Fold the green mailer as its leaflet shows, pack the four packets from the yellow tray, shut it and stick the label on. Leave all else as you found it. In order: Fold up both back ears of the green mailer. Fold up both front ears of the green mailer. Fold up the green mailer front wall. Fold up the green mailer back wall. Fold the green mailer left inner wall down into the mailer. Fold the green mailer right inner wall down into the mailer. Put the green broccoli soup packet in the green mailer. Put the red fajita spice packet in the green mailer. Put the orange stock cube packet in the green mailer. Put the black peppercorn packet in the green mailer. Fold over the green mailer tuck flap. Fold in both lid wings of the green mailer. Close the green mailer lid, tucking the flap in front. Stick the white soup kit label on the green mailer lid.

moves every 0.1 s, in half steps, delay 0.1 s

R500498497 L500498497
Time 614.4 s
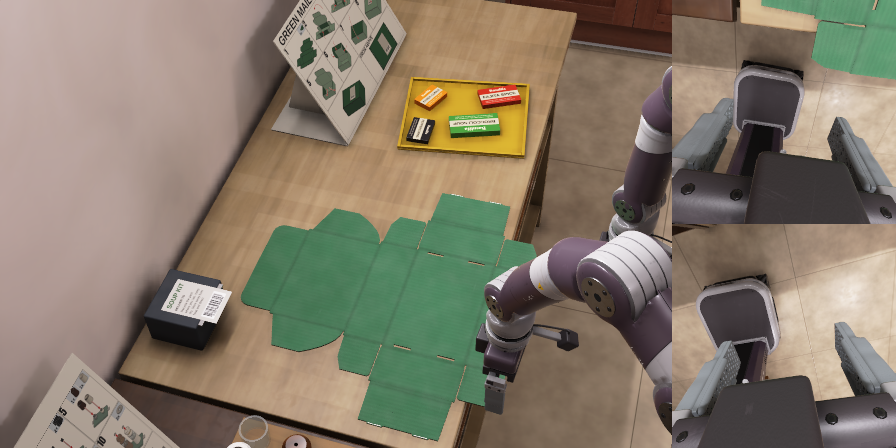C548 R602834504500600500539500592094e611710493 L545830455500600500540500592094e571717419

B501497500
B504489501
B509478503
B514467504
B517458505
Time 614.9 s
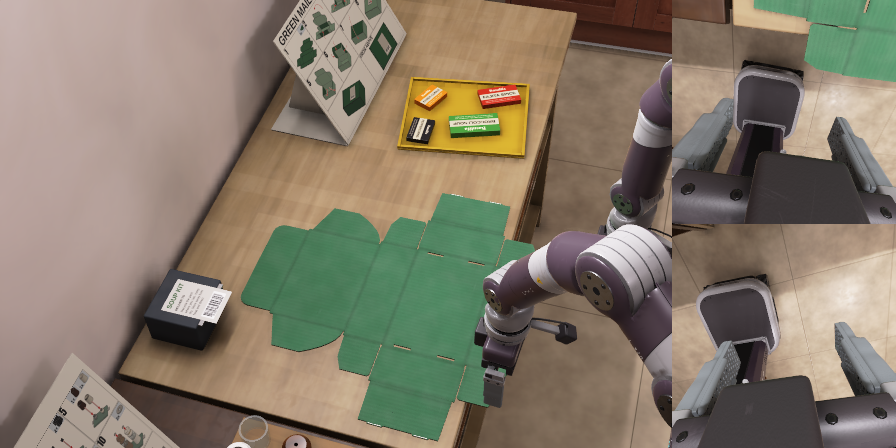C548 R601834509500600501538499592094e610710497 L545829460500600500539500592094e571717423

B520449506
B523443507
B525439507
B526437507
B525437507
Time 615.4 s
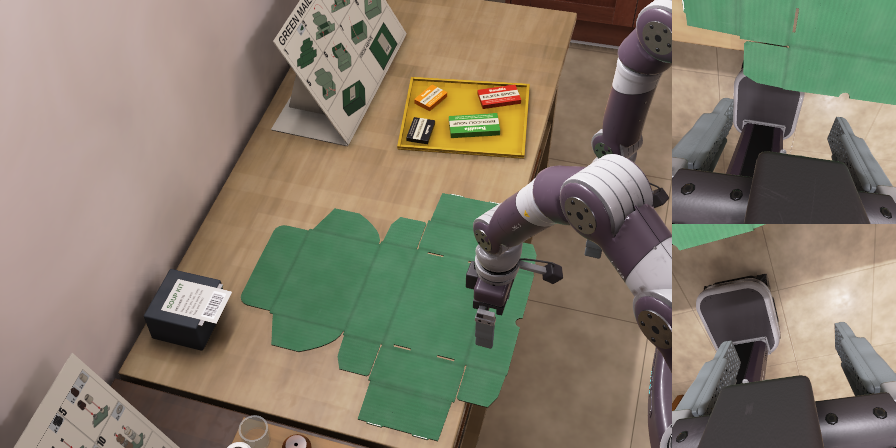C548 R599834540500600500536500593094e608710526 L544830490500600500537500593094e571717451

B524439507
B523443507
B520450506
B518457505
B514466504
